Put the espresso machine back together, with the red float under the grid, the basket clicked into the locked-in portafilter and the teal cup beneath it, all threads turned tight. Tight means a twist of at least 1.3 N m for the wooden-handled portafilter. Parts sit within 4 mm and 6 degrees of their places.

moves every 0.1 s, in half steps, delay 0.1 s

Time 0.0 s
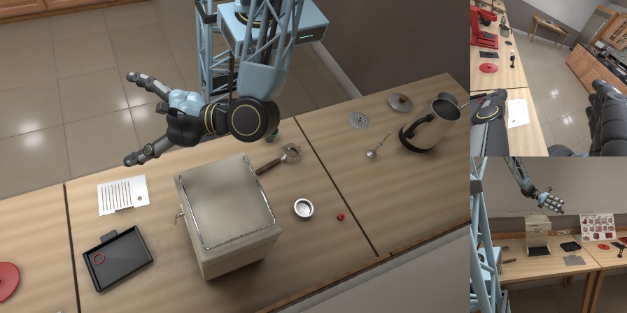C559 R452635352411540524507462592152t500408676i530590678m500590678r470590678e530529419

hold
R500496500
R500488500e500488500
R500478500e500476500
R500466500e500464498
R500458500e500458500
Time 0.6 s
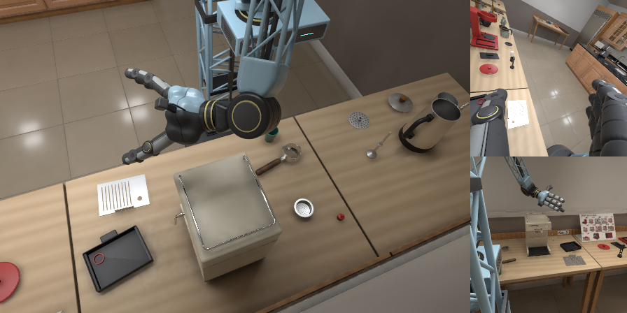C559 R452631352411540524507462592152t500408676i530590678m500590678r470590678e530527420

R500448500e500452504
R500446502e500452506
R500452500e500454504
R500458500e500458500
R500458500e500458500
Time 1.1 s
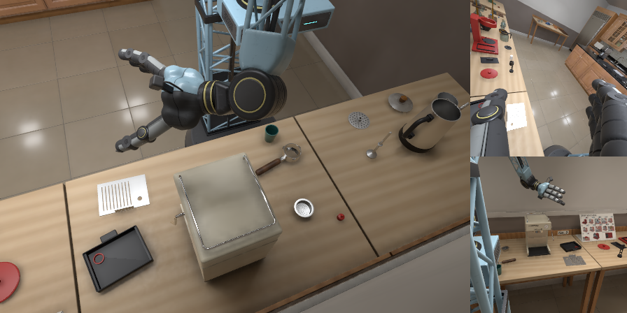C559 R452617352411540524507462592152t500408676i530590678m500590678r470590678e530513420

R500456500e500458500
R500458500e500458498
R500460500e500458498
R500458500e500458500
R500458500e500458500
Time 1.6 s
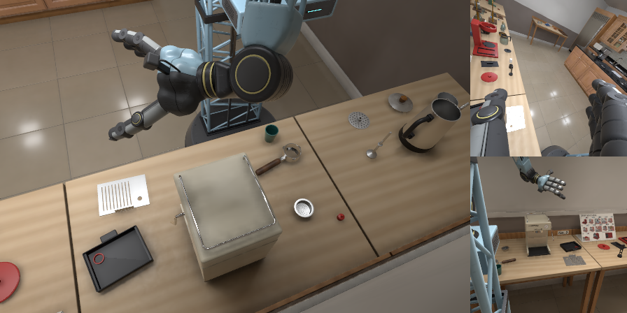C559 R452607352411540524507462592152t500408676i530590678m500590678r470590678e530504420

R502456500e500456500
R500458500e500456500
R500500496
hold
hold
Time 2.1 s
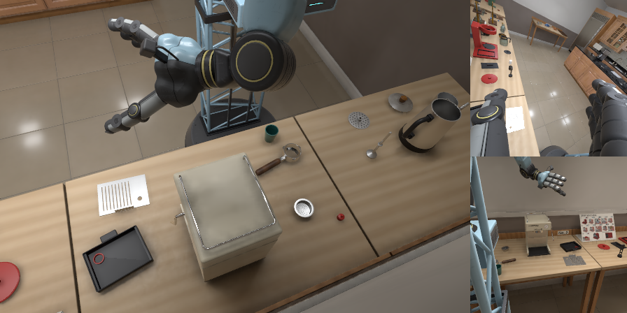C559 R452602352412540524507462592152t500408676i530590678m500590678r470590678e530498420

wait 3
Ri500505498r500505498
Ri500516492r500516492
Ri500522488r500522488
Ri500523486r500523486
Ri500516489r500516489
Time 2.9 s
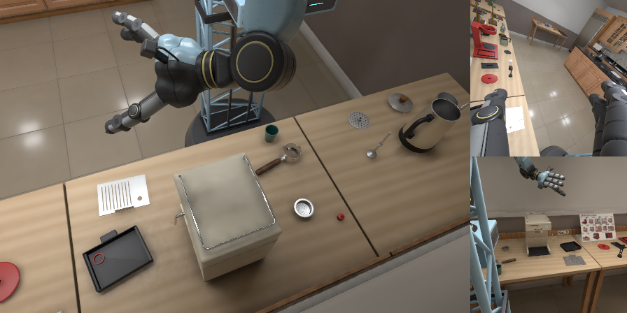C559 R452603352411540524507462592152t500408676i530608669m500590678r470608669e530498420

Ri500513490r500513490
hold
hold
R528508502500490496500t500501500i500502498m500499500r500502498
R560520505499478492500t500505500m500495500
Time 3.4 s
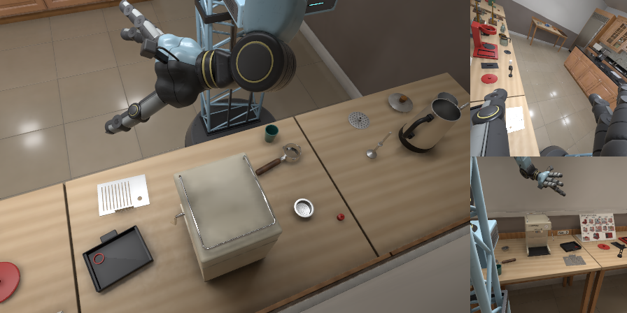C559 R452603352411540523507462592152t500407676i530624658m500590678r470624658e530498420

R594526506495470490500t500508500m500492500
R506500502500500500500t500510500m500491500
Rt500510499m500490499
Rt500509499m500490499
Rt500507500m500490500
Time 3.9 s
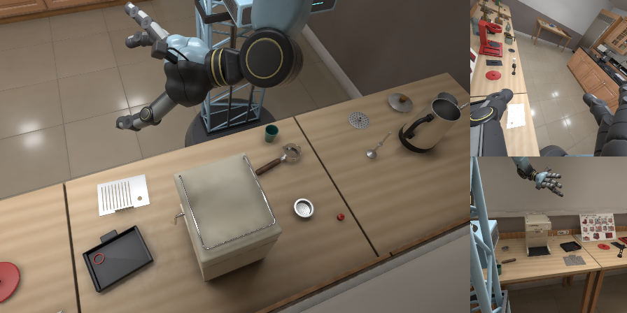C559 R455604352411542520502461592130t500421676i530625657m500575678r470625657e531497422

Rt500506500m500490500
Rt500507500m500489500
Rt500507500m500489500
R502506498t500508500m500489500e500508502
R502518498t500508499m500489500e500520502
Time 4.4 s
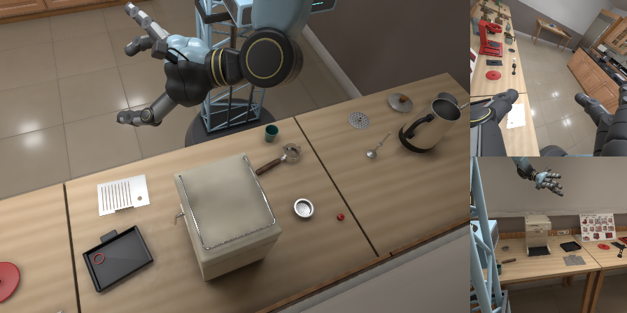C559 R456604352411542520502461592107t500430676i530625657m500560678r470625657e531497422

R500534500t500508500m500488500e500534502
R498546502t500509500m500488500e500544498
R498556502t500509500m500488500e499548494
R500550500t500510500m500488500e498546496
R498546500t500509500m500489500e500544498
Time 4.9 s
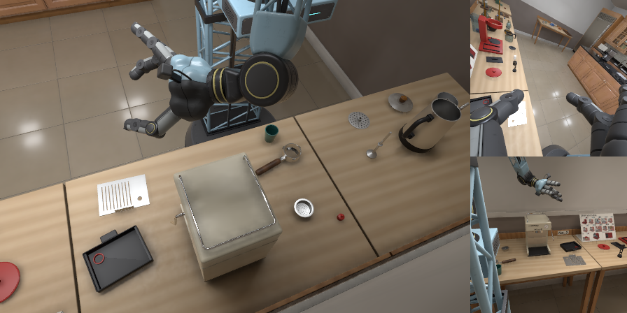C559 R456616352411541520502461592078t500442676i530625657m500543678r470625657e531506421

R500542500t500509500m500490500e502542500
R502540500t500510500m500495500e500540502
R502538500t500511500m500496500e500540504
R500542502t500512500e500542502
R500542500t500512500e500542500
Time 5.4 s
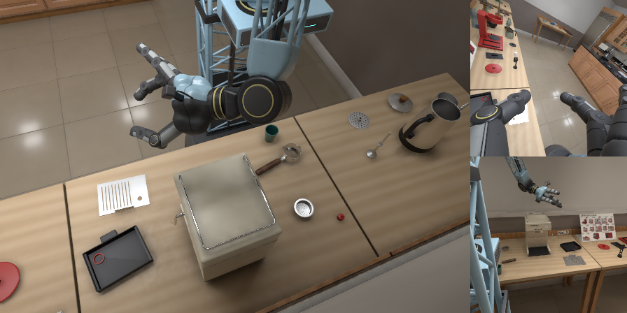C559 R456627352411541520502461592053t500455676i530625657m500532678r470625657e531517421

R500540500t500503499i500499501m500494499r500499501e500540500
R500534500t500512497i500495504m500480494r500495504e500538504
R500524502t500503500i500501500m500501500r500501500e499532508
R500510500t500503500i500501499m500501501r500501499e499518508
Rt500500501m500511503
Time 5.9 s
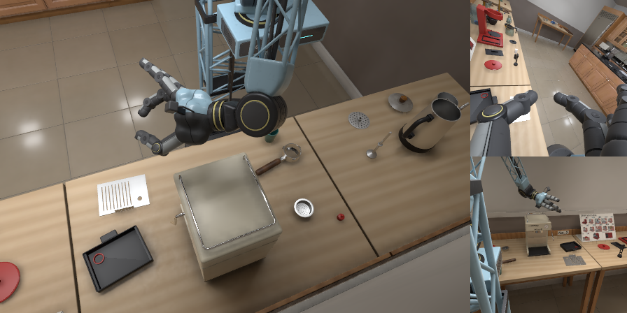C559 R456636352411541520502461592033t500467675i530623658m500523676r470623658e531528422

Ri500501499
hold
hold
B498500500
B489500500
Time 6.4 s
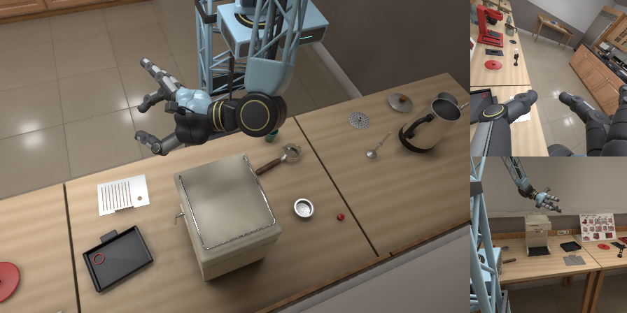C559 R456635352411541520502461592040t500467676i530625657m500530678r470624657e531528422

B474500500
B459500500
B450500500
B450500500
B458500499
